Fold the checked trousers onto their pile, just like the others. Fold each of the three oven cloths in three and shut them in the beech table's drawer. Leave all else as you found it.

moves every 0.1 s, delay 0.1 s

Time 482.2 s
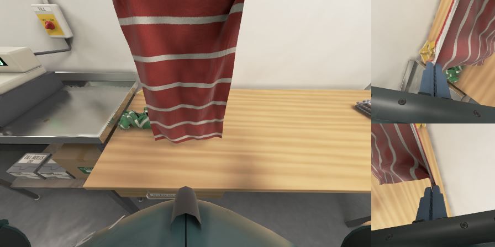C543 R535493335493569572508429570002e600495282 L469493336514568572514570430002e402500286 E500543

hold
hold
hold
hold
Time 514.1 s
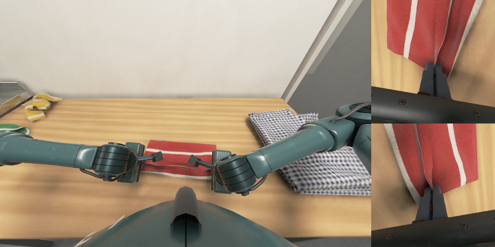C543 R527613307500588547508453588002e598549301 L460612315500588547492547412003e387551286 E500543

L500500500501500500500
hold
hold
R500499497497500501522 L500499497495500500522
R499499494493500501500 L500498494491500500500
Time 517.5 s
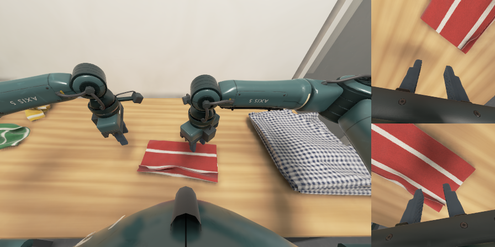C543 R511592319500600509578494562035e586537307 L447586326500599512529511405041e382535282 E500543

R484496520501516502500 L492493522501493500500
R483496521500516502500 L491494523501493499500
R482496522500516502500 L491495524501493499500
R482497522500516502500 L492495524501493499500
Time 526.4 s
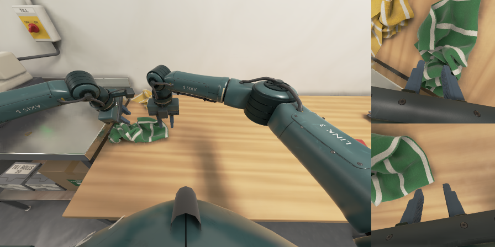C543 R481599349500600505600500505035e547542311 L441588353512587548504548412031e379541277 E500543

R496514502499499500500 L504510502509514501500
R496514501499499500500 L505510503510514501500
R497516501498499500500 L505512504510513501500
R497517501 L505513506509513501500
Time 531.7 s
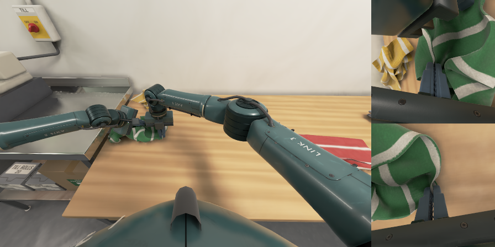C543 R474615351500600500600500509003e535551308 L449606365535570563466572439002e380549278 E500543

hold
R500503500
hold
hold
R505496499501498499500 L498493499500499499500
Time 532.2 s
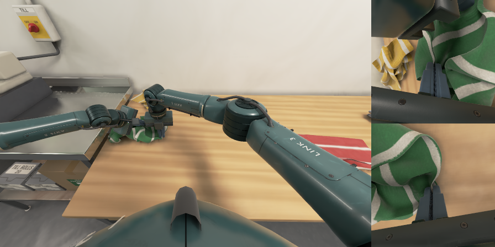C543 R474615351500600500600500509003e535551308 L449606365535570563466572439002e380549278 E500543

R511488498502496498500 L497484497
R518477497503494498500 L496475495499499498500
R521470496504493497500 L497470494499499498500
R522467496505491496500 L498468494500499498500
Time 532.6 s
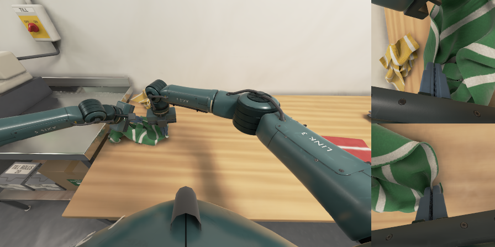C543 R480609349502600504599497516003e541548310 L448598363536569563468572438002e378547276 E500543

R522467495505490496500 L500470493499499498500
R521468495505489496500 L502471493499499498500
R521467496505488495500 L503471493499499498500
R521467496505488495500 L503472492500498497500
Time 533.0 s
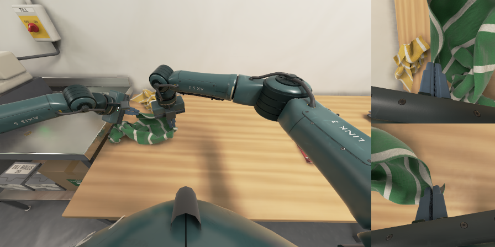C543 R489595347506599512595490530003e553539312 L448585360537569562471572437002e376543273 E500543

R521467495506489496500 L504472492500498497500
R520467495506489496500e514488500 L505472492499499498500e498489497
R520466495506488495500e519478496 L504472492499499498500e498488498
R519467495506488495500 L504473491499499498500
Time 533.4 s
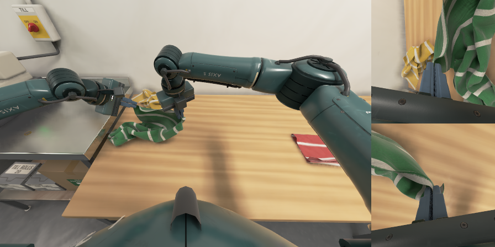C543 R497580346510597522588481544003e562531312 L450572357538568563475573436002e375539271 E500543

R519466495506488495500 L505471491500498497500
R519467495505488495500 L506470491
R518466496505489496500 L505470492499499498500
R518465496506489495500 L505468492499498497500
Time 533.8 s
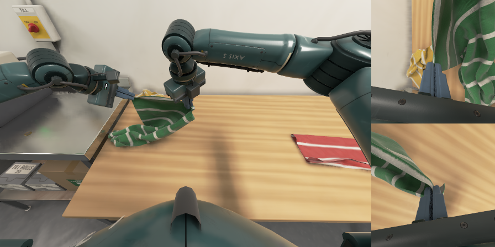C543 R505566343511594532577471557003e571521309 L452560353539567563479573435002e375536270 E500543

R519465495506488495500 L505468492
R519465495506488495500 L506468492499498498500
R520465496506489495500 L506467493499497498500
R520465497506490494500 L505467493499496499500
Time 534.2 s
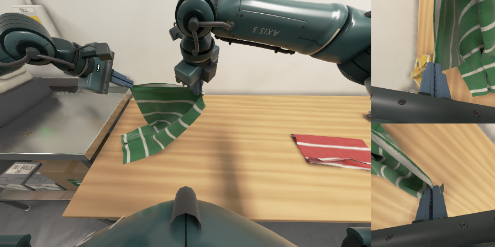C543 R512551341509590543563461567003e578514305 L456547349542566562483573434002e376532271 E500543

R520464496506490494500 L505466493499496499500e506484506
R520464496506490494500e518481484 L505466494500496499500e506482505
R521463496506489494500e519476479 L504466494500496499500
R520463496506490494500e518479479 L503466494499496499500
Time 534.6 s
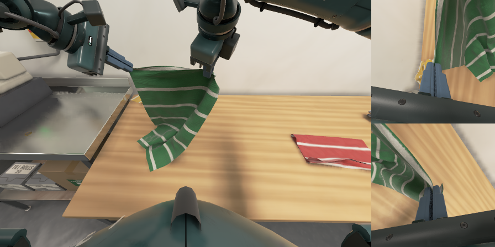C543 R518536339506585553547451573003e585507299 L461532345543565563488573433002e378526274 E500543

R519464496506490494500e516486483 L503466495499496499500
R519463496506490494500e515489485 L502465496
R520463496505491495500 L502465496499496500500
R519463496505492495500 L501465496499496499500
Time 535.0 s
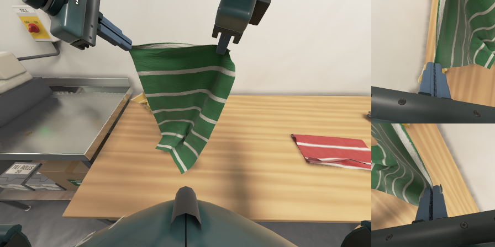C543 R523520337501579561530442575003e592500292 L466517342545564563491573432002e382519277 E500543

R519462497505492495500 L500465496499495499500
R519462496505492495500 L500464496500495500500
R519462496506492495500 L500463497500495500500
R519462496506492494500 L499464497499495500500
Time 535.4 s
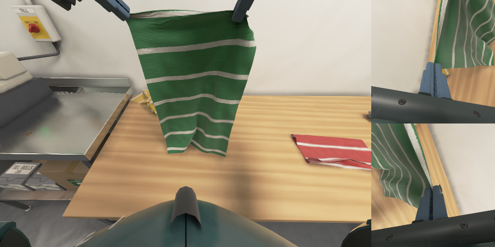C543 R528505335495574567515435574003e596497287 L470502338546563563495572431002e387512280 E500543

R518463496505492495500 L498466497499495500500
R515470497504494496500 L498471498500496500500
R513478499503497497500 L496479500500496500500
R511489501 L493490502
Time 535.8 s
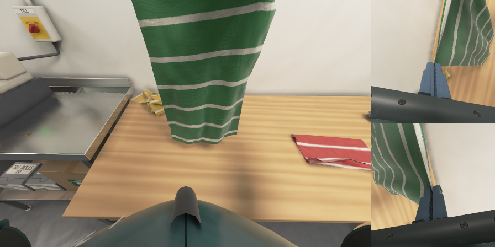C543 R532491333490570571501429570003e598494283 L473489336546562563498572430002e394504282 E500543

R509496501500501498500 L491497503
R508499501500502499500
L491500503
hold
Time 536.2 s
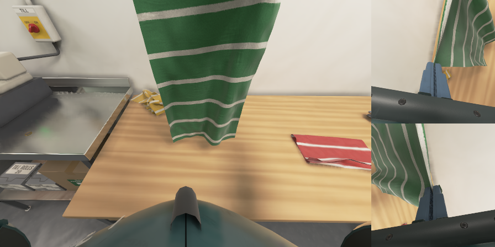C543 R532489333489569572499428569003e599494282 L473487336547562563499572430002e395503282 E500543

hold
hold
R505500502 L494500504
R502500502 L497500504
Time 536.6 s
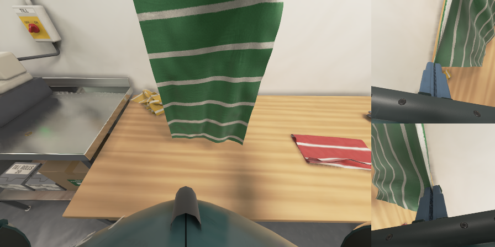C543 R532489333489569572500428569003e599494282 L473487336546562563499572430002e395503282 E500543

R500500502 L498501503
R498499501 L500501503
R498500501 L500500502
R500500501
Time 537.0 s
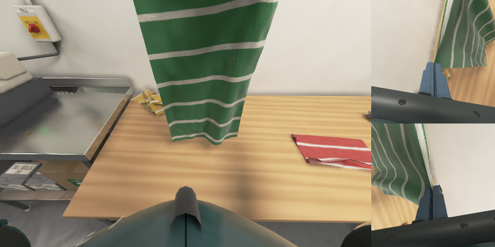C543 R531489333491569572500428569003e597493283 L474487336545563564499572430002e396502282 E500543

hold
Le499498497
hold
hold
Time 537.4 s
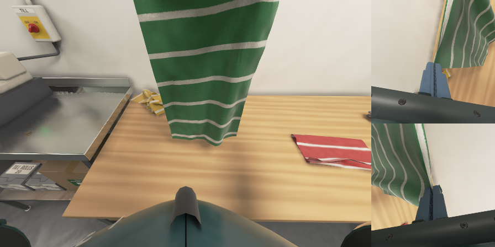C543 R531489333491569572500428569003e597493283 L474487336544563564499572430002e396501282 E500543

hold
hold
hold
hold
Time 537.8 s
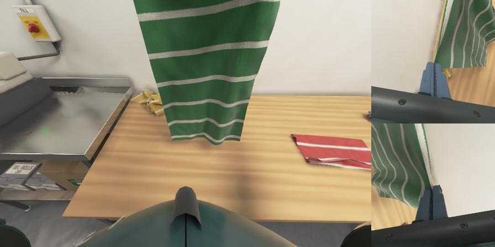C543 R531489333491569572500428569003e597493283 L474487336544563564499572430002e396501282 E500543

hold
hold
hold
hold
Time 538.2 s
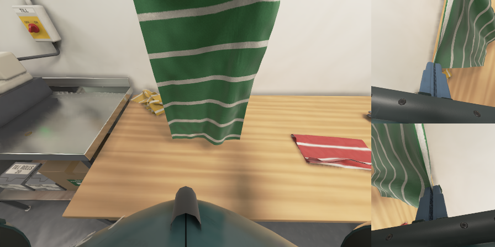C543 R531489333491569572500428569003e597493283 L474487336544563564499572430002e396501282 E500543

hold
hold
hold
hold
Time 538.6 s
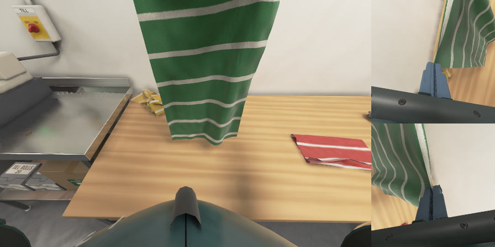C543 R531489333491569572500428569003e597493283 L474487336544563564499572430002e396501282 E500543

hold
hold
hold
hold
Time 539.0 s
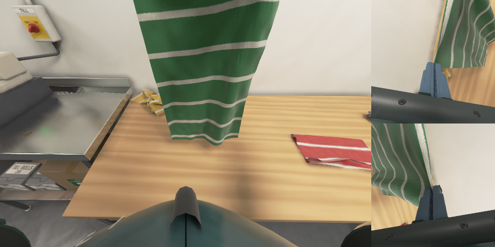C543 R531489333491569572500428569003e597493283 L474487336544563564499572430002e396501282 E500543

hold
hold
hold
hold
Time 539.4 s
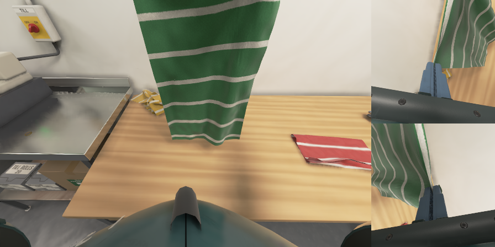C543 R531489333491569572500428569003e597493283 L474487336544563564499572430002e396501282 E500543

hold
hold
hold
hold
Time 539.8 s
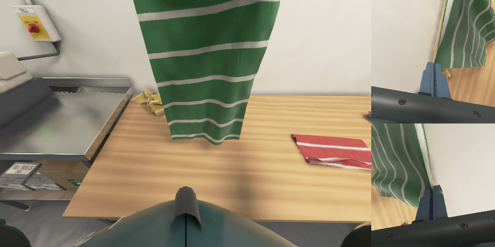C543 R531489333491569572500428569003e597493283 L474487336544563564499572430002e396501282 E500543

hold
hold
hold
hold
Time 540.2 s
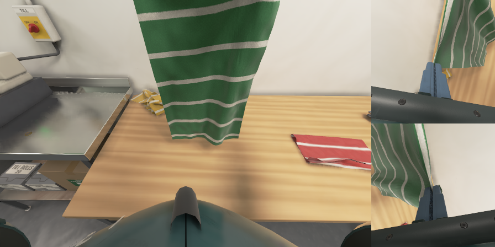C543 R531489333491569572500428569003e597493283 L474487336544563564499572430002e396501282 E500543

hold
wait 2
B500498500
B500494500
B500489500
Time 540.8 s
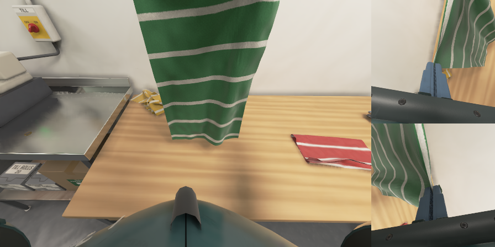C543 R531489333491569572500428569003e597493283 L474487336544563564499572430002e396501282 E500543

L500501502 B500484499
B500479499
B500475499
B500472499
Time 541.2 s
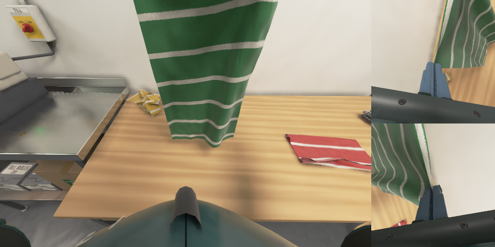C543 R531489333491569572500428569003e596493283 L474487336544563564499572430002e395501282 E500543

B500469499
B500466499
B500464499
B500463499
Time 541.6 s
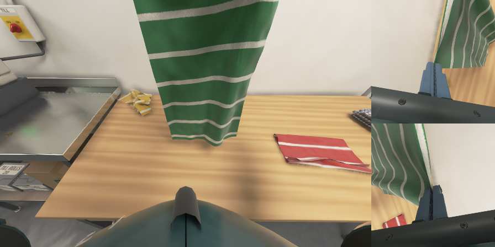C543 R531489333491569572500428569003e595493283 L474487336544563564499572430002e394501282 E500543

B500462499
B500463498
B500463498
B500464499
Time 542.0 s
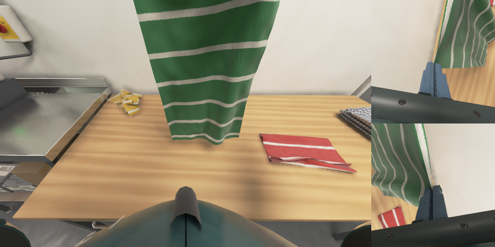C543 R531489333491569572500428569003e595493283 L474487336544563564499572430002e394501282 E500543

B500466499
B500468499
B500471499
B500475499
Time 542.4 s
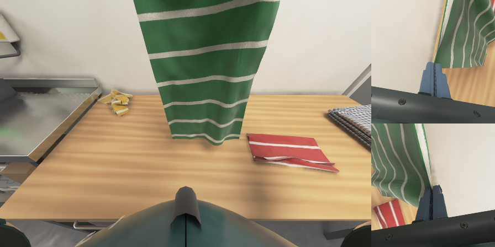C543 R531489333491569572500428569003e595493283 L474487336544563564499572430002e394501282 E500543

B500479499
B500483499
B500487500
B500492500
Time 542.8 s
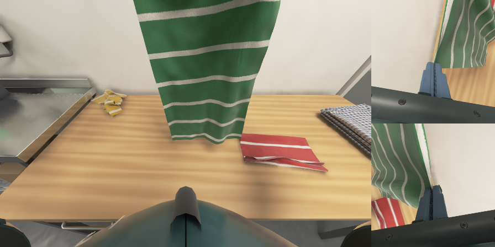C543 R531489333491569572500428569003e596493283 L474487336544563564499572430002e395501282 E500543

hold
hold
hold
hold
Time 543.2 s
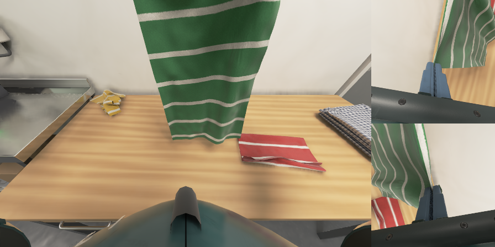C543 R531489333491569572500428569003e597493283 L474487336544563564499572430002e396501282 E500543

hold
hold
hold
R500500500500500500500 L500500500500500500500
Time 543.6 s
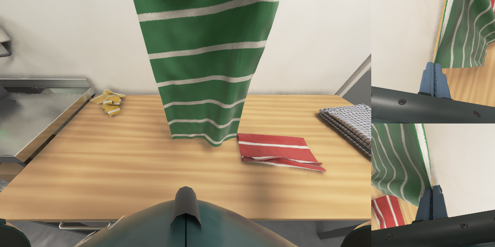C543 R531489333491569572500428569003e597493283 L474487336544563564499572430002e396501282 E500543

hold
hold
hold
R498501510501500500500 L498500510501499500500
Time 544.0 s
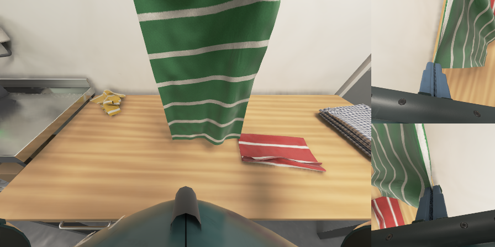C543 R531489333491569572500428569003e597493283 L475487336545563564499572430002e396501282 E500543

R496501520 L497498519502499501500
R495503530502500500500 L496498528502499501500
R495503536503500500500 L496498534503498501500
R494504539504500500500 L496498537504498501500
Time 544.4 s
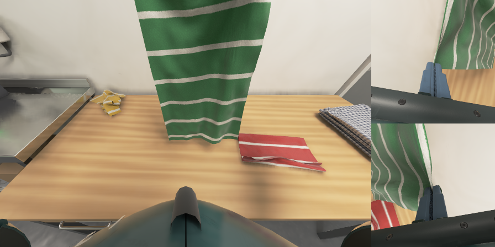C543 R530490342491568573500427568003e595494285 L473486345543562566499573432002e398501284 E500543

R494504539504499501500 L497498538504498501500
R495505539504499500500 L497499538504498501500
R496504540504500500500 L498499539504498501500
R496504541504500500500 L498500540504498500500
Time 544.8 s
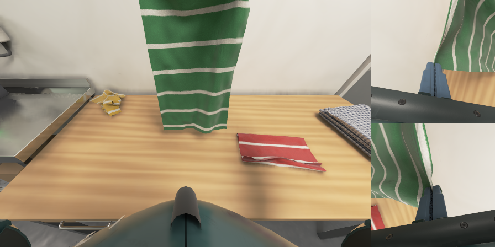C543 R527491359490564576500423564003e591497290 L472486361540559570500577436002e403502288 E500543

R497505543504500500500 L499500542504499500500
R499506546 L500502546503500500500
R500507548503500501500 L500504548503500500500
R500508542 L500507542503500500500
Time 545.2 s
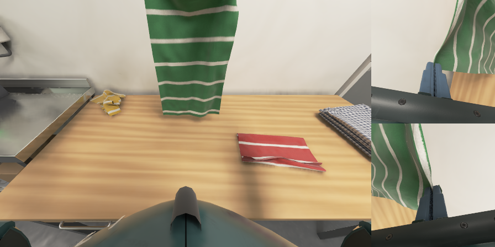C543 R527494378490561579500421561003e584499296 L471486380539556573500579439002e411503294 E500543

R500510532503500500500 L501508531
R500515514500500500500 L501513513500499500500
R501520497497500500500 L500520497498499500500
R501528484495500500500 L499528483495500500500
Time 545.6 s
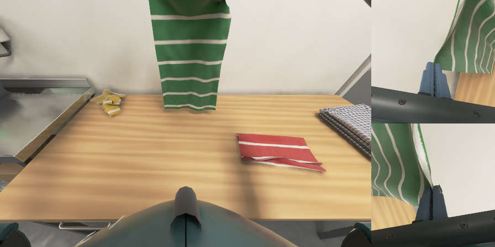C543 R527499389490560579500420560003e578503300 L471491390538556574500580440002e419504299 E500543

R500534476494500500500 L499535474493500499500
R500533473493500500500 L500534470492500500500e472510490
R500529471491500500500 L500530469492500500500
R500524470491499500500 L500524467491500500500
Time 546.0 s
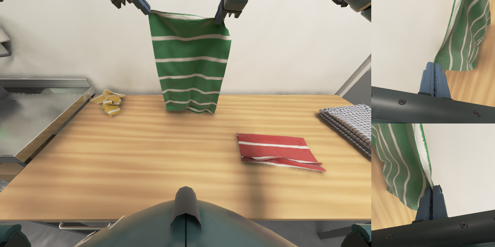C543 R527513379490567574500426567003e587508299 L471505380538562568500574433002e408510296 E500543

R500523468491499500500 L500524466491500500500
R500523466491500500500 L500522465491501500500
R500523465491500499500 L500523464491501500500
R501522467491500499500e511502494 L499523466491500500500
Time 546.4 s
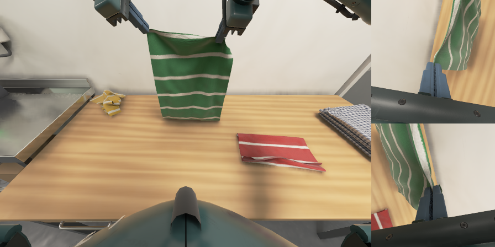C543 R527523365489576565500435576003e593510297 L471515365539570560500565424002e399513292 E500543

R500523468491500500500e511502494 L500524466491500500500
R500523467491500500500 L500523466490500500500
R500523468491500500500 L500523466490500500500
R500524467490500500500 L500524466490500500500
